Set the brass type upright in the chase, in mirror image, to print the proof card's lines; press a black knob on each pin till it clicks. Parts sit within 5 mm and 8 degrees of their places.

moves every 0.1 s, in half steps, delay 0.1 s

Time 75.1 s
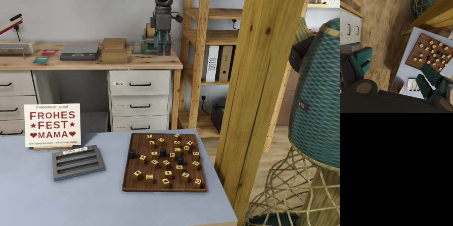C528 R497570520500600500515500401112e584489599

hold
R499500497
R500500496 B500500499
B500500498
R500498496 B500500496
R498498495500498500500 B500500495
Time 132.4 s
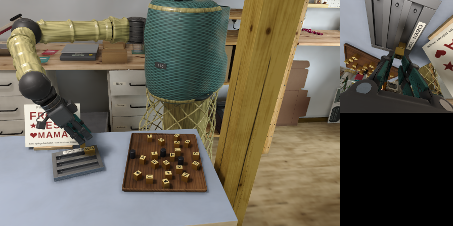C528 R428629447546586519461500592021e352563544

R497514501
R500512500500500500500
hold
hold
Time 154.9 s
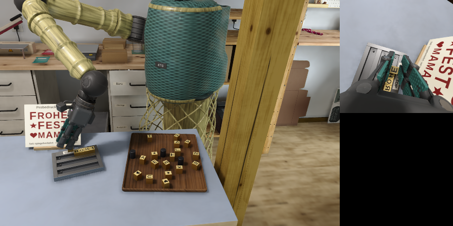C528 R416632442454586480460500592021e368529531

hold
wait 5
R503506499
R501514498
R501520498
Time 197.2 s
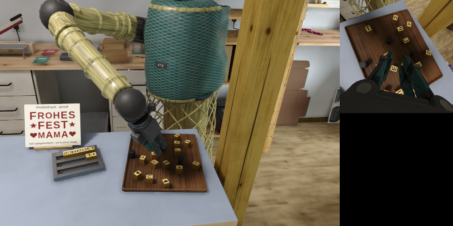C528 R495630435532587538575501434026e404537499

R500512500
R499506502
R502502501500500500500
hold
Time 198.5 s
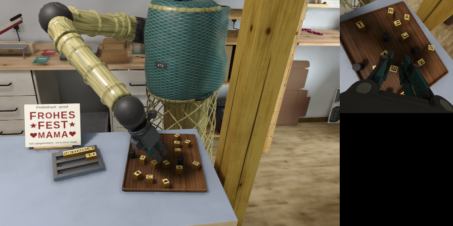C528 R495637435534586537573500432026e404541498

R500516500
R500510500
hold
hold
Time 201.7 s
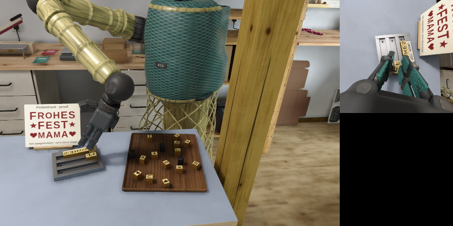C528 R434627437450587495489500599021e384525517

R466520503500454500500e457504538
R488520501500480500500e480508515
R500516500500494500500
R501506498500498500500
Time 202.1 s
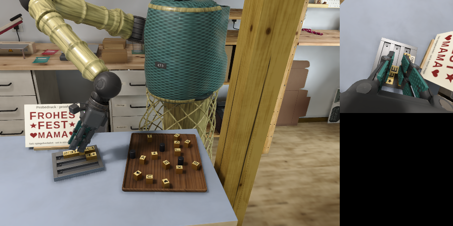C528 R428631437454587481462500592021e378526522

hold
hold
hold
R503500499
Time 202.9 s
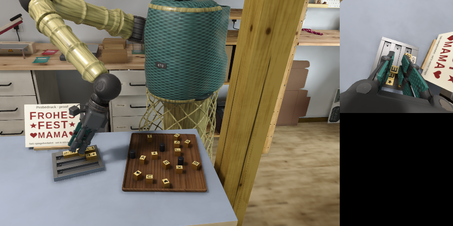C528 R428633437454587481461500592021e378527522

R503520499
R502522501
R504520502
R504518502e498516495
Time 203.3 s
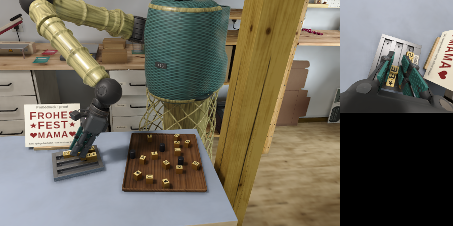C528 R429637437454587481461500592021e379529520

R502514501
R502512501
R502506501
R502504501
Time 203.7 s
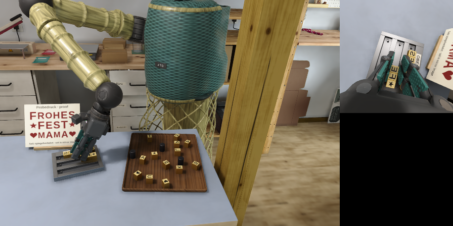C528 R429639437454586481461500592021e379531519

hold
hold
R502502501501500498510
R502502501501500498505
R500500500500500500500
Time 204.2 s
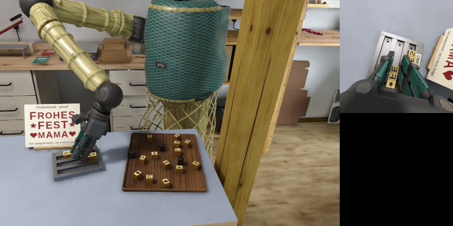C528 R429640437454587481461500592031e379531519

hold
R500490500
R502478501500502500500
R517466501500516500500e514486493
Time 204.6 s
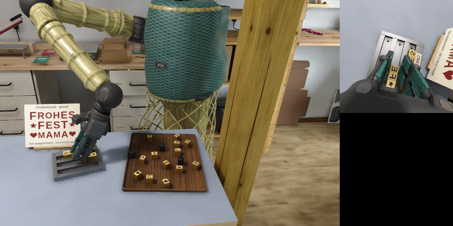C528 R429638437454587481461500592026e379529519

R543462501500538500500e538492469
R574466500500558500508e565498446
R597474499502572501500e585506430
R607482499502578501500e593516427
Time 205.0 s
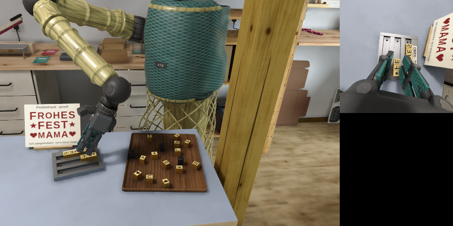C528 R440631437450587496493501600033e391529510

R611486501500580500500e588524434
R611488501500578500500e581526444
R611490501500578500500e576528450
R612494499502580501500e569530458
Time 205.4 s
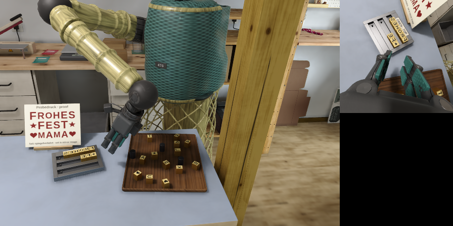C528 R464628437457587525550500587034e409534497

R612494499500580500500e562530464
R609496500500578500500e552528471
R609496500501578498500e543524477
R612498499499580497500e534520482
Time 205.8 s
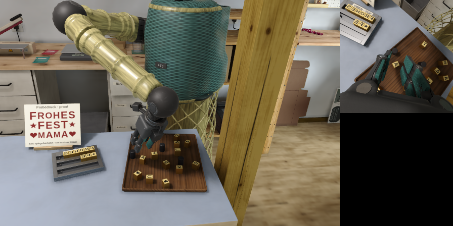C528 R489626437478586545590500543034e421539490

R613502497498580499500e528520486
R611504496500580500500e522516490
R613506497499580497500e517510492
R604508497499576497500e509506495
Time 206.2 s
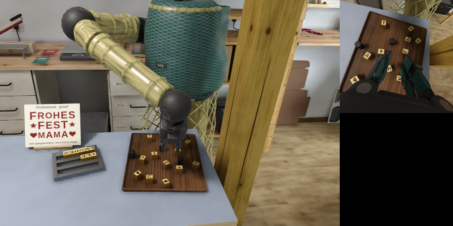C528 R513627436507586550599501485034e428543487

R593514497499568497500e508502497
R566518498499550497500e505500498
R533522499498528499500e498506499
R509518500498512499500
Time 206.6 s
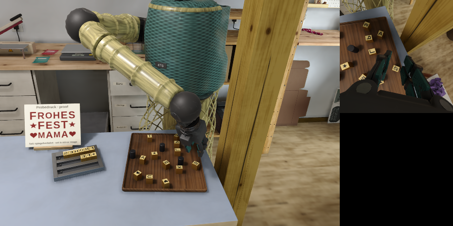C528 R531630436527586543583501445034e430543487

R500512500
hold
hold
R500500500
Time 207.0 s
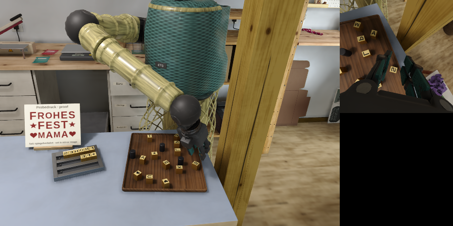C528 R531632435529586541582500442034e429544487

hold
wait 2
R502510496500502500500
R501520494
R500528496500502500500
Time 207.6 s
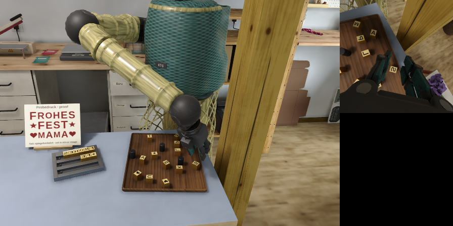C528 R531634435529586541581500442034e430545486

R499530497
R500526500
R500518500
R500510500e496510500
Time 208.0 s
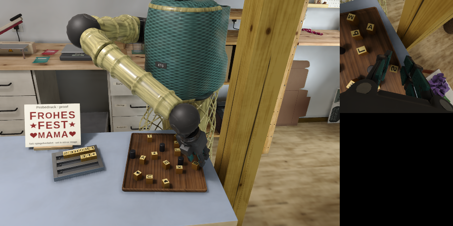C528 R531639434529586541581500441034e431548486

hold
hold
R500498500500500500466
hold
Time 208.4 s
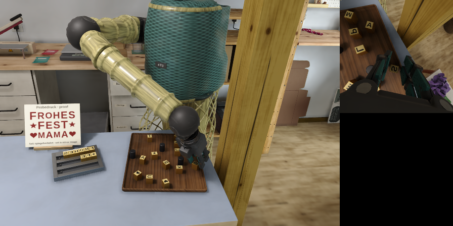C528 R531640434529586541581500441034e430549486

hold
hold
hold
hold
R500484500
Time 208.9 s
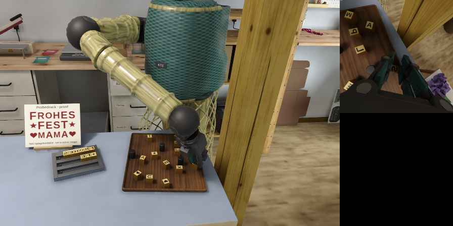C528 R531640434529586541581500441021e430549486

R499466502
R493454501500492500500
R478454501500478500500e496484505
R445462500500456500500e491492505
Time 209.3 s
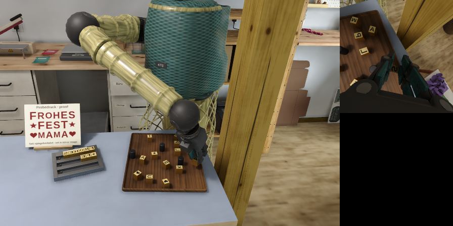C528 R530633435528587542583500445021e429544487

R414472502500438500500e486492507
R396478503500428500500e484492506
R389484504501424503500e483490508
R387490503501422503500e481488509
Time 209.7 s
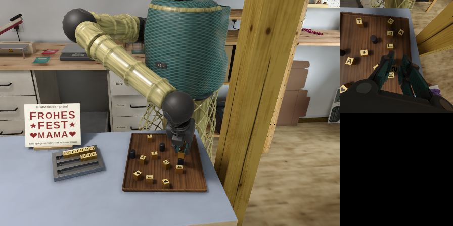C528 R511627435507587549599499488021e425542488

R386494500501422503500e475484513
R386494500499422502500e469478515
R386496500499422502500e460474522
R386496500499422502500e454472526
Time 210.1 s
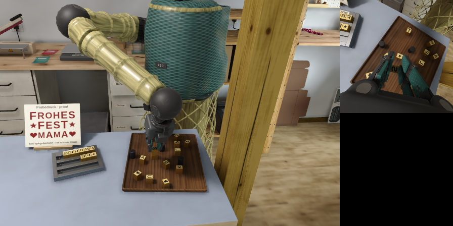C528 R487625435479587545590500544021e418538492

R386498500501422503500e447470531
R386500500502422501500e437470538
R389502499500422500500e430470546
R389504499500422500500e422472553
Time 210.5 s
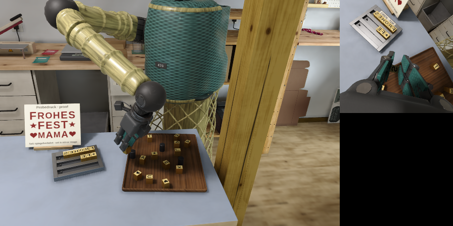C528 R462625435457587526551499586021e404532500

R389502499499424502500e417474560
R389506499499424502500e411478568
R393510501500424500500e410482576
R406512500500432500500e417488575
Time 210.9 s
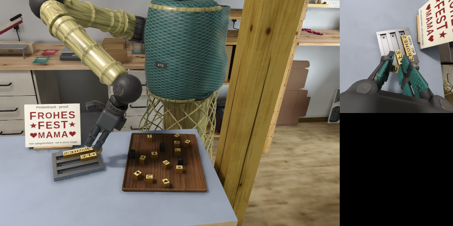C528 R435627435450587495489500599021e386527514

R426516500500444500500e431500563
R456518500500466500500
R485520500500486500500
R498512499500496500500
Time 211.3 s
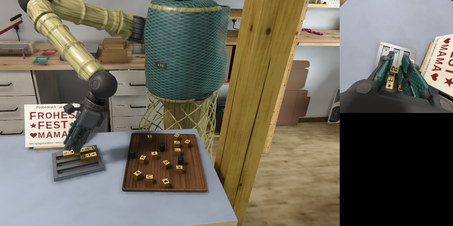C528 R424630435454587481462500592021e376528523

R500506500
hold
hold
hold
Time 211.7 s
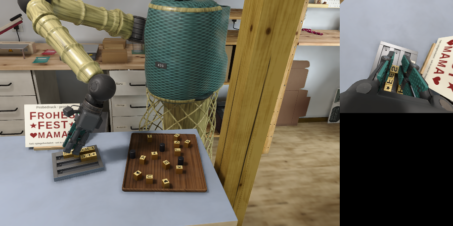C528 R424632435454587481461500592021e376528523

hold
R503506499
R503514499
R504520502
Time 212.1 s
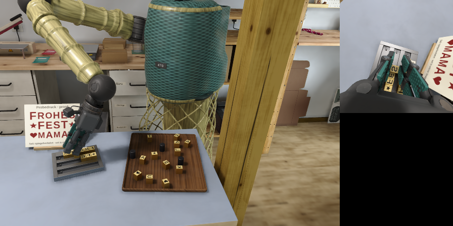C528 R424633435454587481461500592021e376529523

R504522502e498516495
R504522502e498516495
R502518501e501514494
R502514501
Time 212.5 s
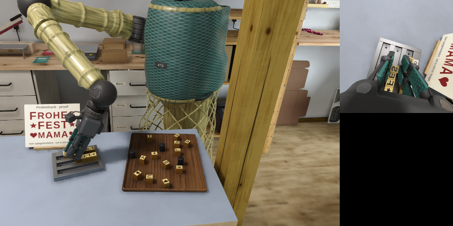C528 R424638435454587481461500592021e376532521

R504510502
R502506501
R502504501
hold
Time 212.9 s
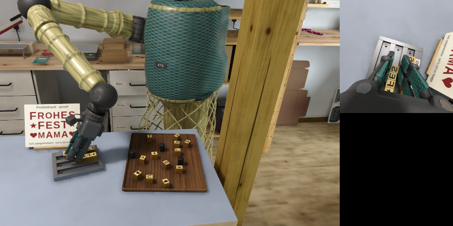C528 R425640435454586481461500592021e376533521

hold
R502502501500500500510
R502502501500500500505
hold
hold
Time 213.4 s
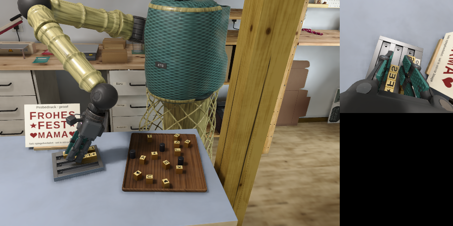C528 R425640435453586481461500592026e376533520

R500492500
R500478500
R512464507500502500500e499482508
R534456522500504500500e507476503
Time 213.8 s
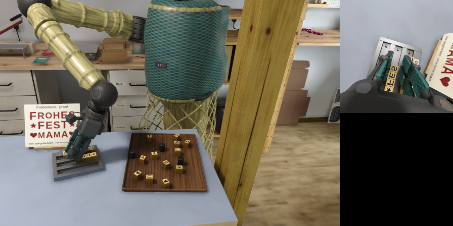C528 R426636436454586481462500592026e376531521

R562460538500508500508e521472492
R586468553500510500500e532474481
R602476562500512500500e541478472
R604482567502512501500e548482466
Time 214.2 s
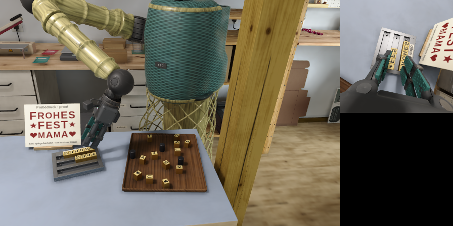C528 R443628447453586483468501595034e382525518

R606488568502512501500e554486461
R606494568503514499500e558492458
R608498567501514498500e563496456
R606504566500512500500e569502452
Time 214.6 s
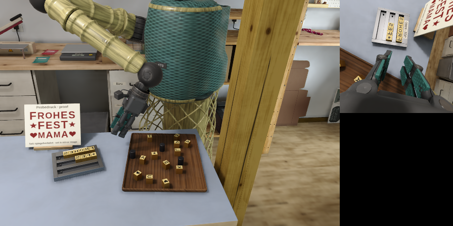C528 R466627461451587488477501597034e395523509

R595510561502510501500e566508455
R579516550503510499500e559512460
R553520534e541516472
R526522516500504500500e519518482
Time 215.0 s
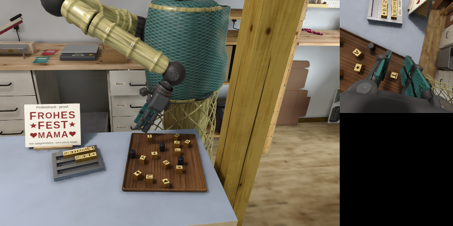C528 R483629472451586491483500599034e407524501

R507518505e508514491
R502510501
R502504501
hold
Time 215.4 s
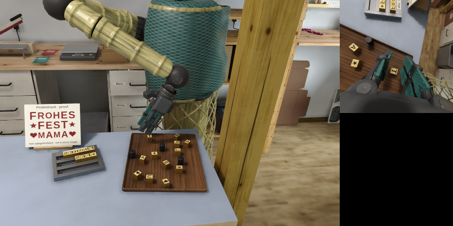C528 R484632472450586492484500599034e409526500

hold
R505508504
R511516509501502498500
R509526508
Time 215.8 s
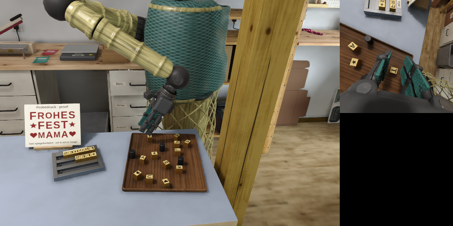C528 R485634474451587492484500599034e410527499

R503532503e507522490
R500528500e504522491
R500520500e505516493
R500510500
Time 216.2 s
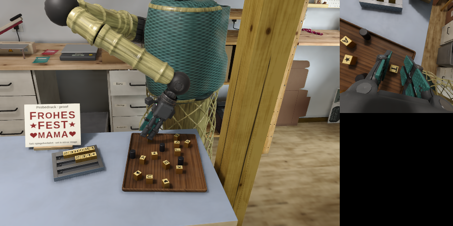C528 R485640474451587492485500599034e411531497

hold
R500500500
R502500501500500500466
hold
hold
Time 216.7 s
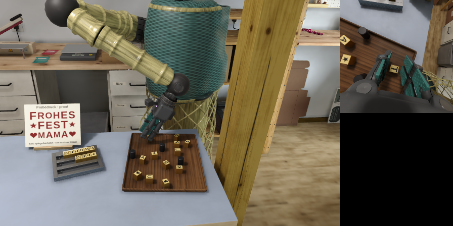C528 R485640474451587492485500599031e411531497

hold
hold
hold
R500484500
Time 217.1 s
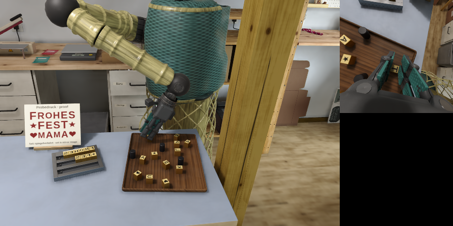C528 R485640474451587492485500599021e411532497

R498468499
R493454497e486474516
R481450487499498502500e478474521
R451456468500494500500e457474534
